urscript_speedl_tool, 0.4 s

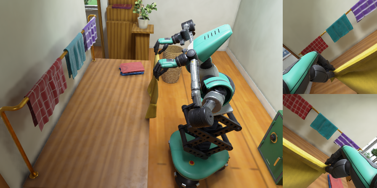R 120 595 1297, -43 90 2, -90 -43 5, 0, tips 14 38 125, 23 50 126, 2 48 126, -13 47 121, -28 49 109. L 104 595 1003, -42 91 2, 91 42 -5, 0, tips 14 -39 125, 24 -50 126, 4 -51 126, -12 -47 122, -27 -48 109. Base. Camera 1737, 1 59 81, 100 -2 0

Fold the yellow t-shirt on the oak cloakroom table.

speedl(in_tool([0.000, -0.023, 0.050, 0.11, 0.00, 0.00]), a=5) # right
rq_move(255) # right
set_thumb([0.000, 0.000, 0.000]) # right
set_index([0.000, 0.000, 0.000]) # right
set_middle([0.000, 0.000, 0.000]) # right
set_ring([0.000, 0.000, 0.000]) # right
set_little([0.000, 0.000, 0.000]) # right
speedl(in_tool([0.001, 0.025, 0.052, -0.11, 0.01, 0.00]), a=5) # left
rq_move(255) # left
set_thumb([0.000, 0.000, 0.000]) # left
set_index([0.000, 0.000, 0.000]) # left
set_middle([0.000, 0.000, 0.000]) # left
set_ring([0.000, 0.000, 0.000]) # left
set_little([0.000, 0.000, 0.000]) # left
set_base([0.000, 0.000, 0.000])
